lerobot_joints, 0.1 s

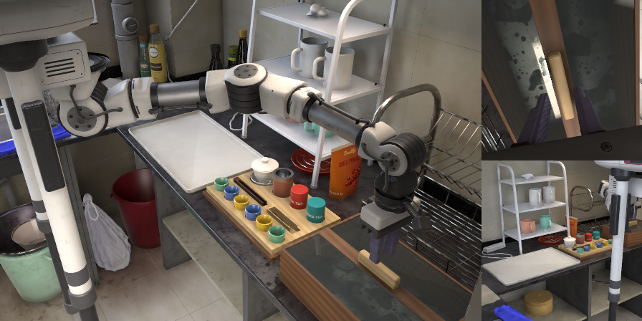R joints 27 98 102 56 -104 -85 9, 626 -547 152, 0 0 -100, -100 1 0, 30. Torso joints 637. Base. Camera 14 -985 784, 46 72 -51, 84 -54 -1
{"j1.pos": 27.4, "j2.pos": 98.0, "j3.pos": 102.0, "j4.pos": 55.8, "j5.pos": -103.7, "j6.pos": -84.6, "j7.pos": 8.8, "grip.pos": 27, "t1.pos": 636.8, "forward.pos": 0.0, "left.pos": 0.0, "turn_left.pos": 0.0}

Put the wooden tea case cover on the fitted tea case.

{"j1.pos": 27.2, "j2.pos": 97.8, "j3.pos": 102.0, "j4.pos": 56.2, "j5.pos": -103.4, "j6.pos": -84.1, "j7.pos": 8.6, "grip.pos": 27, "t1.pos": 636.8, "forward.pos": 0.1, "left.pos": -0.1, "turn_left.pos": 0.0}
